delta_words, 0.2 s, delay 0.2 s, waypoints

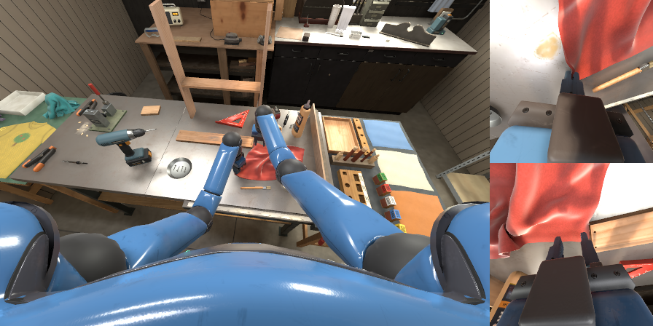R 85 719 583, 1 100 6, -98 0 17, 36. L -41 725 408, 4 100 -5, 74 -6 -67, 3. Base. Head 0 58. Camera 855, 0 85 53, 100 0 0

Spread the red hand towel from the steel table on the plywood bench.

R left 1 down 25 away 5 tipaway 0 close 1 L right 0 close 2 B500500500 E503499
